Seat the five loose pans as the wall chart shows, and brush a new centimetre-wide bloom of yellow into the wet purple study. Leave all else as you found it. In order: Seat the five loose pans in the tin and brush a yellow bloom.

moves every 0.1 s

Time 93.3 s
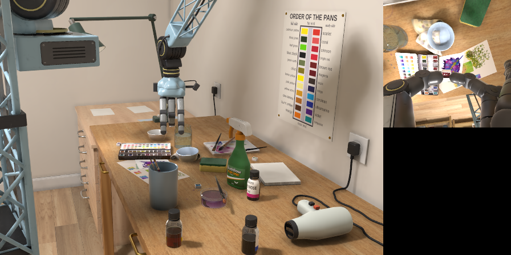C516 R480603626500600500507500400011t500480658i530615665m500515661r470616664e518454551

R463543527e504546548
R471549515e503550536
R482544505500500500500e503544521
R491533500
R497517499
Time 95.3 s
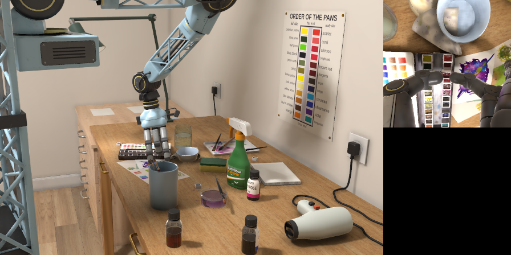C516 R470633635517598494504494400011t500480658i530615665m500515661r470616664e517483581

R500500499
R499500499
R499500498
R499500498
R499501498
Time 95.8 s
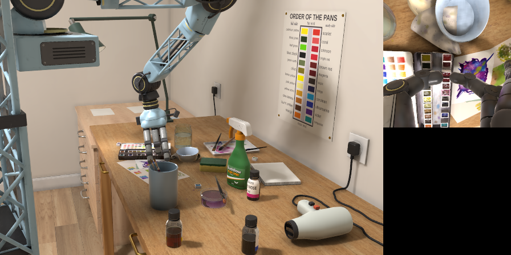C516 R470633634517598495504494400011t500480658i530615665m500515661r470616664e517483581

R499501499500500501500
R500501499500500504500
R502501499500500507500
R503502499499500509500
R503503500499500509500
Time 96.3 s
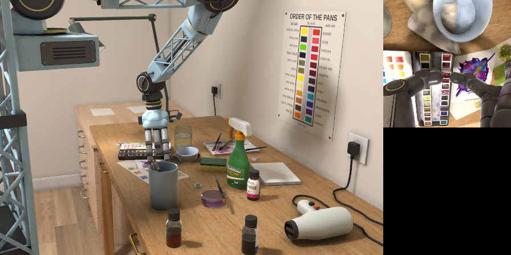C516 R470634633509599494505494400011t500480658i530615665m500515661r470616664e518483577

R502502500499500508500
R501501500500500505500
hold
hold
hold
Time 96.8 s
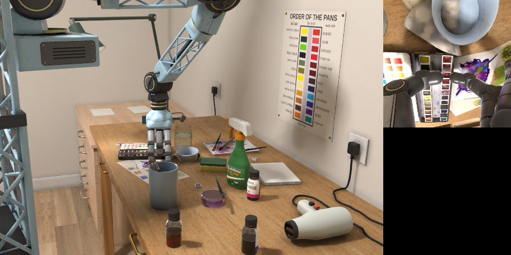C516 R471635634502600494505494400011t500480658i530615665m500515661r470616664e519483574

Rt500501500m500498499
Rt500499500m500499500
R500501500m500501500
hold
Rt500498500i500501499m500503500r500501499
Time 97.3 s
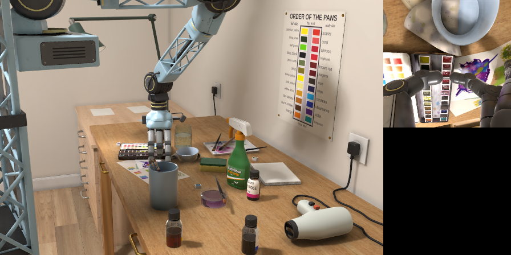C516 R471635634502600494505494400012t500480658i530615665m500515661r470616664e519483574

Rt500496500i500503498m500505500r500503498
Rt500495500i500505496m500507500r500505496
Rt500497500i500506495r500506495
Ri500506495r500505496
Rt500499500r500504497
